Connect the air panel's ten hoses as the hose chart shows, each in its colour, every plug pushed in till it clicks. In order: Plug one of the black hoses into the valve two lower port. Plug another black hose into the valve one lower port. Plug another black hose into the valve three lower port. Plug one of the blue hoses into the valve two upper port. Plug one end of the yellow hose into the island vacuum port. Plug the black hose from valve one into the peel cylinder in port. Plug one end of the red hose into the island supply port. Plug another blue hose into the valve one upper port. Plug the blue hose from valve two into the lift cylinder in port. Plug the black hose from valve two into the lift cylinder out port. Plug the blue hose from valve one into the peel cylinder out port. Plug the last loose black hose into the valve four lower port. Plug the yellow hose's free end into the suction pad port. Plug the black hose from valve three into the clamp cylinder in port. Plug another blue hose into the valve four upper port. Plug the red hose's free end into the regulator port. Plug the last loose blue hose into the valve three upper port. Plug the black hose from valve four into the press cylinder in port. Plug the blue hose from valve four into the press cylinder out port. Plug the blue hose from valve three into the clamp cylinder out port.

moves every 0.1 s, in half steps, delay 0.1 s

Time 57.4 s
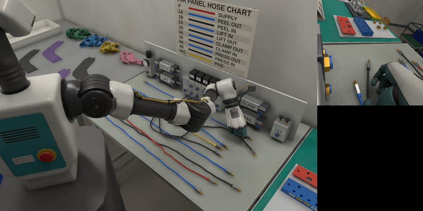C538 R581703447526597500501500400017t517525606i517570608m507544575r490540566l479539559e520637410

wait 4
R496494499
hold
hold
hold
R493496498500502500500
R491496496500502502500
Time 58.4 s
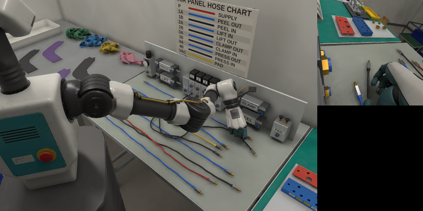C538 R581703447526596500500500400017t517525606i517570608m507544575r490540566l479539559e520637410

R491496496500502502500
R495494497
hold
hold
